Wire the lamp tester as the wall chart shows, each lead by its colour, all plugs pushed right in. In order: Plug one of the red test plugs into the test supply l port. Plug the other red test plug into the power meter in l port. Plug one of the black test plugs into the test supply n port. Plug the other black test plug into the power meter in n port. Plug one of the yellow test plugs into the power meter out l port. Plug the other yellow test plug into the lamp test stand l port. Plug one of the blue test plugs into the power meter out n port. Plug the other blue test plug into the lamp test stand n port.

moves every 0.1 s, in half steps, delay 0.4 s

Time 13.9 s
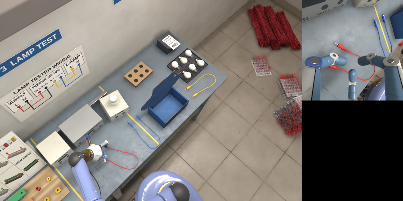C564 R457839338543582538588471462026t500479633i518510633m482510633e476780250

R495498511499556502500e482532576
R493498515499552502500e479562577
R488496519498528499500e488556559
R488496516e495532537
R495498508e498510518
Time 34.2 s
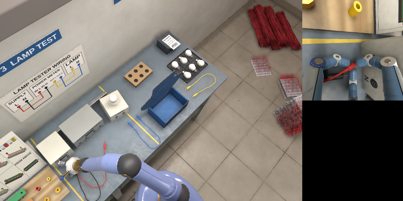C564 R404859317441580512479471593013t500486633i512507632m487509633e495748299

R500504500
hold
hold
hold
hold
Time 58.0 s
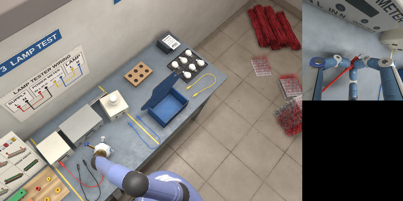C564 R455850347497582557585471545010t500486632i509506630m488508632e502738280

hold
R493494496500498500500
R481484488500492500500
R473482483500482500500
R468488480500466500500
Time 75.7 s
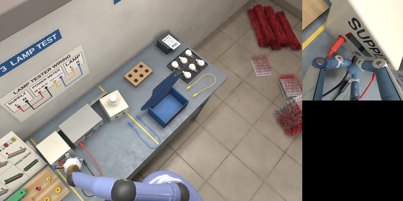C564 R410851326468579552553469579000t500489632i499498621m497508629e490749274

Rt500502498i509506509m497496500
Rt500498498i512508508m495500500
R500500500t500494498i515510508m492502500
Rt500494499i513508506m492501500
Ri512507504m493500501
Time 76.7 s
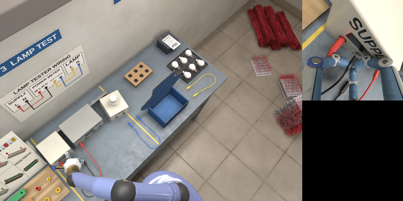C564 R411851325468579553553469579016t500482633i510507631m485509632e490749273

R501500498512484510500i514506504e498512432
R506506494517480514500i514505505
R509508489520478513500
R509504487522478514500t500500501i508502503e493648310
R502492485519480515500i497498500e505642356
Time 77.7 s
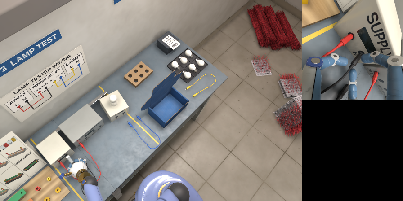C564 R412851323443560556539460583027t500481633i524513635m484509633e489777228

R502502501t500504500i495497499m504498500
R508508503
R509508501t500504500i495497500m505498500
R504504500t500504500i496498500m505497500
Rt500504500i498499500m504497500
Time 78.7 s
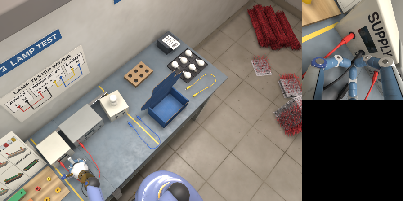C564 R413852323442559557540460582008t500488633i511506633m490506633e489780226

R493496507i493496496m507495494
R488498511t500506497m508495494
R486498515i496497497m509495494
R486496517t500507496i495497497m510495493
R485498516
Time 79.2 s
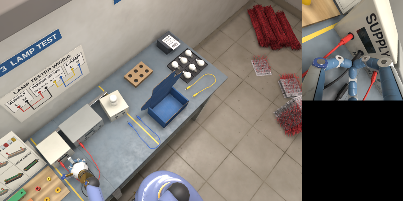C564 R412851323442559557540460583002t500490632i506504630m492505633e489779227

Rt500508495i494497496m512494492
R493498507t500507496i496497497m511495493
R498500503t500501498i502501500m504499497
R500500500t500493501i510506503m495504500
R504500498t500490501i513507504m491506501
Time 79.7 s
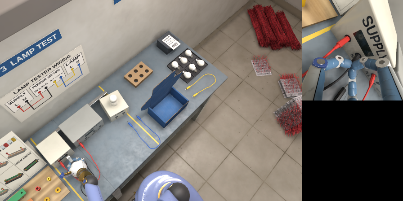C564 R411850325442559556540460583002t500489632i505503629m490505632e487778229

R506500494t500489501i511506503m490506501
R510498492t500495500m494503501
R510498492m498501500
hold
R501500498
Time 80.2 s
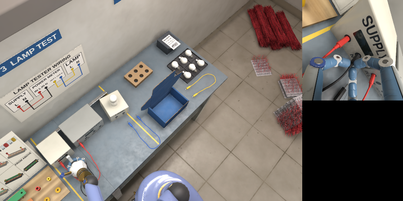C564 R411850325442559557540460582019t500482633i514508632m485509632e488778228

hold
hold
R512486493499500497500
R523476486498502496500
R532480483491508492500
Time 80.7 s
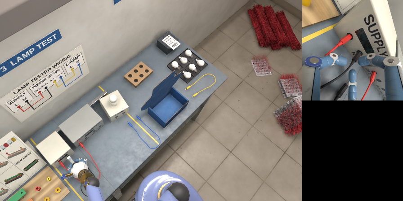C564 R413850323442559557540460582026t500479633i518510633m481510632e489778227

R536488485484514485500
R536490488480516483500
R539480484479518482500e554350698
R549474479474520481500
R555478478476516482500
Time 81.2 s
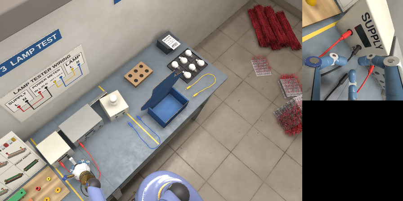C564 R420847320450566556542463583026t500479633i518510633m481510632e495759235

R548492481486508489500
R531500489493504496500
hold
hold
hold
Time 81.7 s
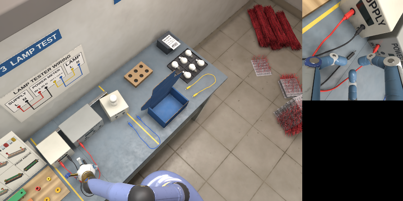C564 R433843314467581548549471582026t500479633i518510633m481510632e508734268

R494516510500498500500
R486532522500496500500
R482542529500496500500
R482544531500496500500
R486542526500496500500
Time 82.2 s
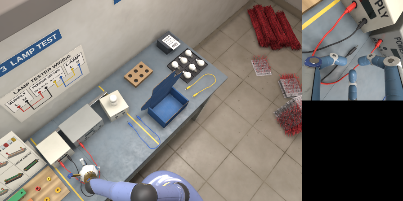C564 R433845315467582548549471583026t500479633i518510633m481510632e507735268

R490536520500496500500
R492528512
R496520507
R499510502
hold
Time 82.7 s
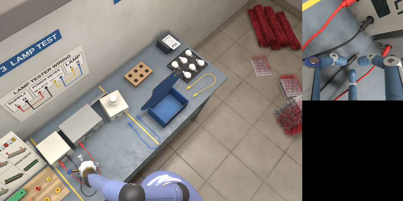C564 R429856322467582546546471584026t500479633i518510633m481510632e497743269

hold
R499506502t500506501i495497500m504497501
Rt500511501i491495500m509494501
R501508503t500502499i498499499m502498499
Rt500504497i495497496m505496496
Rt500506496i492496494m507494494
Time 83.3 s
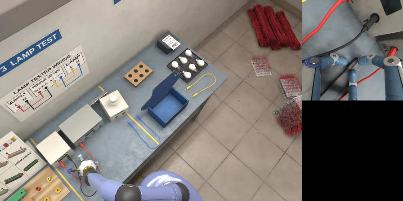C564 R428859322466582546545472584024t500480632i517510633m483511632e495744269

R500504500t500506498
R500496500i495497498
R499486502m506494496
R499474502i499499501m505495497
R500468500t500504498i500500502m504495497e520480510
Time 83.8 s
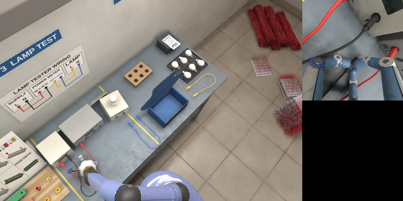C564 R429859322466582546545472584008t500487632i508505628m489509631e494745268

R501464498
R501464498i500500501
R502476501
hold
hold
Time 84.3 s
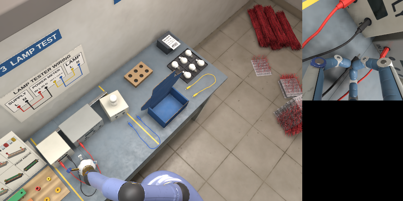C564 R428853322466582546545471584007t500487633i507504629m489509632e499740271

R510482511
R520466527503498502500
R534470548507494507500
R544488561509490508500
R545508560508490505500e466536409
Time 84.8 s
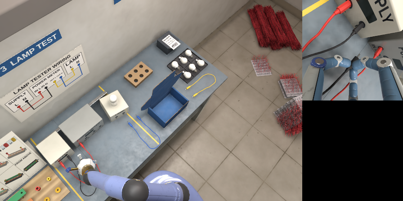C564 R429848324466582546545471584007t500487633i507504629m489509632e503737274

R537516550508492505500e437572384
R518510542508494505500t500505497i499499500m505495496e438576415
R505516541507496504500i498499499m506495495e447562464
R498520529i499499500e463542491
Rt500504497m504496496
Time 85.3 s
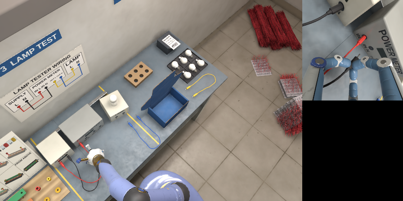C564 R440847338458577548540468586007t500487633i507504629m489508632e499743258

hold
hold
hold
R489500514500498500500
R478502526
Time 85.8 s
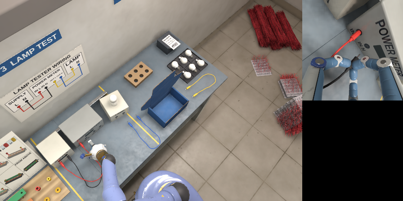C564 R440849344455575550539467586007t500487633i507504629m489509632e491752254

R478502526500498500500
R483500520
R487500513
R491502511
R496502509
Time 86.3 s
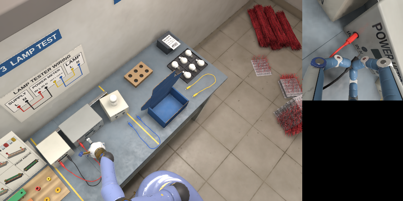C564 R436850348455575549538466586007t500487633i507504629m489509632e489753258

R498502506
R500502504
R498502503
R497500505
hold
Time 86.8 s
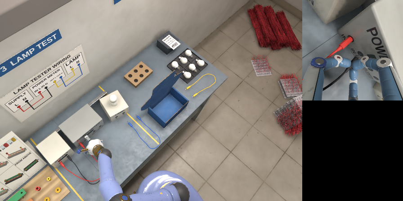C564 R434850351455575549538466586007t500487632i507504629m489509632e487754261

R499500502
R499500502
hold
hold
R495498504t500506496i498499498m507494495
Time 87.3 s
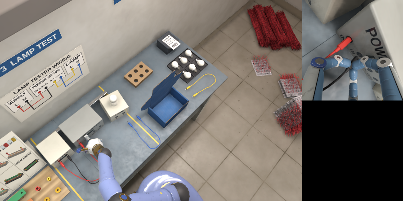C564 R433851352455575549538466586007t500487633i506504629m489509632e487754261

R492498505t500509494i494497495m511492492
R493500507t500512492i491495493m514490488
R493500507t500513490i491495493m516489486
Rt500515490i491495494m517488485
Ri493496497
Ri496497500
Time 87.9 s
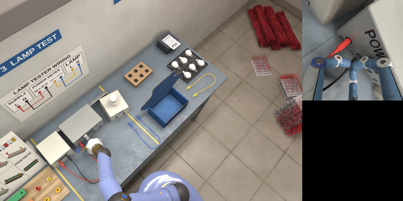C564 R433850352455575549538466586005t500487632i504503627m489509632e487754263

Rt500513491i500499503m515487487
Rt500511492i503501505m513489489
Rt500507494i506503507m509491492
R498500503t500499497i513507510m501496496
R499502502502498504500t500493500i518510512m495500499
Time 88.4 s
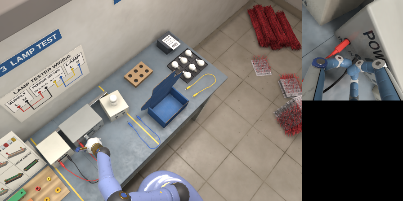C564 R432851353455575549538466586003t500489633i496498620m491510633e486754263

R501502498506496506500t500493500i519511511m494500499
R506502490511496509500t500494500i515508506m493500500
R509502487516496515500t500496500i512506505m496500501
R509504487518496516500i505503502m499500501
R510502488516496515500i499500499
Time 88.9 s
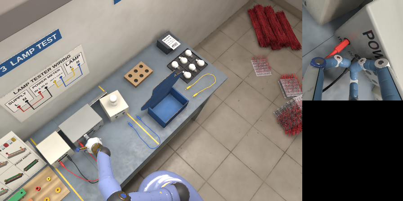C564 R432851353453573549538466586010t500485633i508505629m488509632e485757260

R507500493511496509500i497498499
R502500497i497498499
hold
hold
R503504499t500502500i498499500m502499500
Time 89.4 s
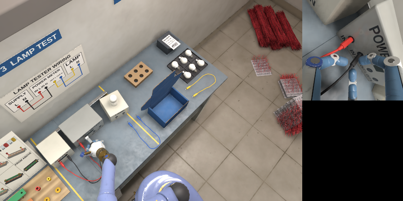C564 R434851350443559556539460583024t500480633i518510633m484509633e480774245

R504508500t500505500i496498500m505497500
R504506500i496498500
Rt500504500i495497500m505497500
Rt500504500i500500499m505497500
Rt500504500i501501499m505497499
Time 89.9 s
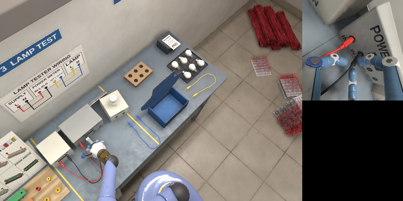C564 R435852350442559556539459583020t500481632i515509633m485509633e480775244

R499498502t500504500m505497499
R499496502t500502500m500500499
R498494503t500505496i492495495m508495493
R494494506t500511491i483490488m516490485
R491496511t500516487i478487481m523486478
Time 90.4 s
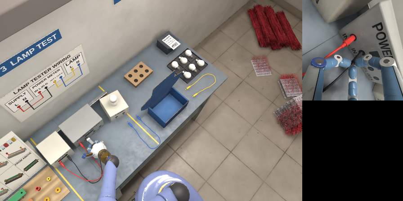C564 R435852350442559556539459583009t500488633i513508632m492505633e480775244

R487498513
R484498514501500503500i485492488
R483498515t500516488
hold
R487498509i487492490
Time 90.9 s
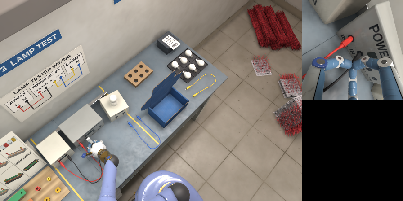C564 R435851351443559557539459582001t500490631i506503627m492504631e480774246

R492498505t500510492i493496495m516492485
R497500501t500499498i504502503m502500496
R498500499t500490502i513507506m491506500
R500500496t500489502i515508507m489507501
R507498493t500490502i511506505m489507502
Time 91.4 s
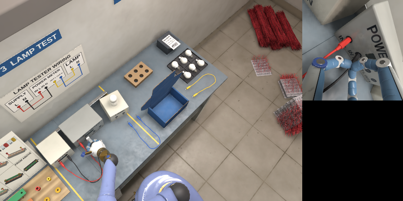C564 R434851352442559557540459582000t500490631i504503626m492504632e479775246

R511496490t500493501i504503502m495503501
R507498493m499501501
hold
hold
Rt500501500
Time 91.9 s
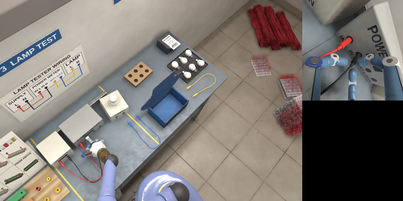C564 R434851351442558557540460582027t500478633i518510632m481511632e480775244

hold
Rt500502500e499508494
Rt500502500e495526485
R501496498t500502500e497530479
R510486492498500499500e506506483
R521470485498498499500t500501500e518474487
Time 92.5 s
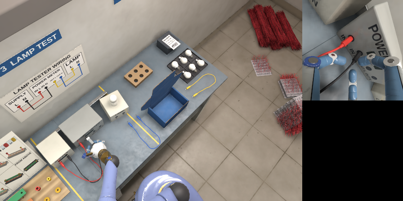C564 R435850350442558557540460582028t500477633i518511633m481511633e480775243

R534456477496494495500e530442491
R547446471494488491500e543418499
R559438467490484486500e561396508
R569432463486480484500e578384515
R572434465486480484500e587394513
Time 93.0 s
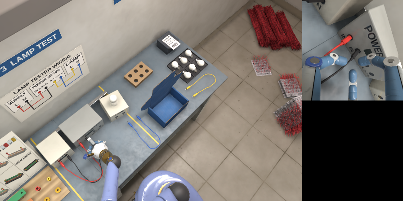C564 R440844346442560554537460584026t500479633i518511633m481511633e484772239

R568440468489482484500
R560450470491484487500
R551458476492488490500
R540468483495494492500
R529476485e511508472
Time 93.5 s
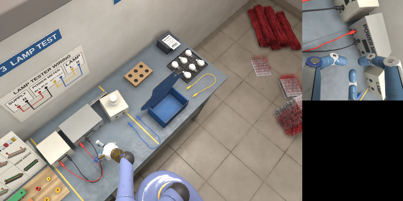C564 R458827336442573537517466592026t500479633i518511633m481511633e505746241

R515486491e496514476
hold
hold
hold
R500498500e482518491
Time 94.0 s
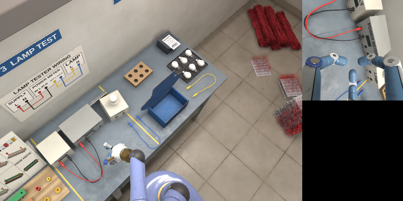C564 R467819331444576532510468594026t500479633i518511633m481511633e513743236

Re463536483
Re464536486
hold
hold
R500500500
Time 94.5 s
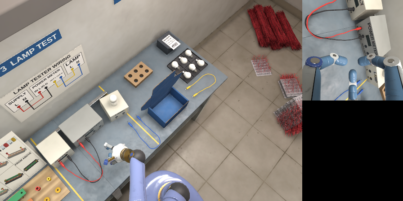C564 R467819331444577532510468594026t500479633i518511633m481511633e509747234

hold
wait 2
B500496500
B501488500
B502478500
B502468499
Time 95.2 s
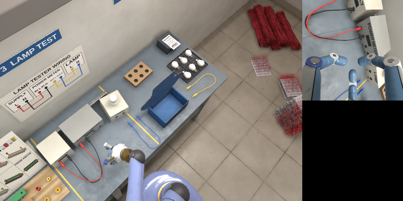C564 R467819331444577532510468594026t500479633i518511633m481511633e507749233

B503459499
B504452500
B504447500
B504443499
B504441499
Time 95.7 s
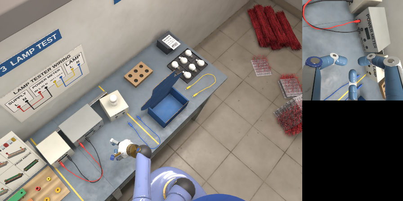C564 R481819341444577532510468594026t500479633i518511633m481511633e518749242

B504440499
B504441499
B504444499
B504449499
B503455500
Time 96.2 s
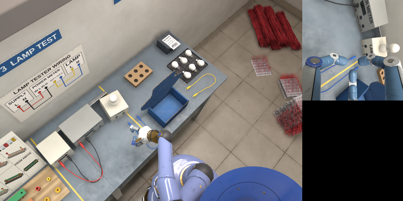C564 R504819359444577532510468594026t500479633i518511633m481511633e543749261

B503463500
B502472499
B501482500
hold
hold
